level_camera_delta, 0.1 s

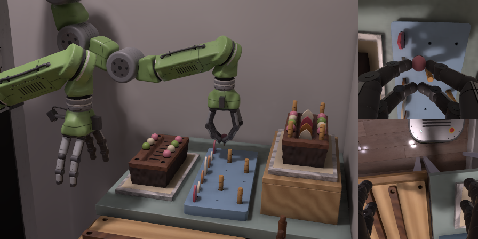R -230 470 1031, 0 100 0, 36 0 93, 126, tips 18 -74 147, 18 74 147, -18 74 147, -18 -74 147. L 130 491 1291, 1 100 0, 97 -1 -23, 16, tips 18 17 147, 18 -16 147, -18 -8 144, -18 6 144. Base. Camera 587, 0 32 95, 100 0 0

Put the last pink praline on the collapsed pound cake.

R500500500500500500500 L452474473499501500485t500493497i500510497m500501500r500499499 B500500500
